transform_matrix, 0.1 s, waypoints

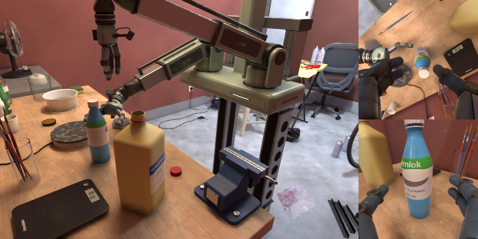R 704 -52 126, 67 74 -11, 74 -67 0, 104, tips 0 -61 145, 12 60 147, -12 60 147. L 678 19 327, 0 0 -100, 62 78 0, 50, tips 0 34 145, 12 -33 146, -12 -33 146. Camera 982 761 529, -56 -71 -43, -79 62 1
right matrix: 0.071 0.742 0.667 0.704 0.081 -0.670 0.738 -0.052 0.994 0.002 -0.108 0.126; gripper: 0.104; thumb: 0.000 -0.061 0.145; index: 0.012 0.060 0.147; middle: -0.012 0.060 0.147
left matrix: -0.784 0.621 -0.002 0.678 0.621 0.784 0.000 0.019 0.002 -0.001 -1.000 0.327; gripper: 0.050; thumb: 0.000 0.034 0.145; index: 0.012 -0.033 0.146; middle: -0.012 -0.033 0.146

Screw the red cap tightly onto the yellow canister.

right matrix: 0.072 0.740 0.669 0.695 0.080 -0.673 0.735 -0.062 0.994 0.001 -0.107 0.127; middle: -0.012 0.061 0.147
left matrix: -0.786 0.618 0.004 0.679 0.618 0.786 0.006 0.018 0.001 0.007 -1.000 0.327; gripper: 0.051; index: 0.012 -0.034 0.146
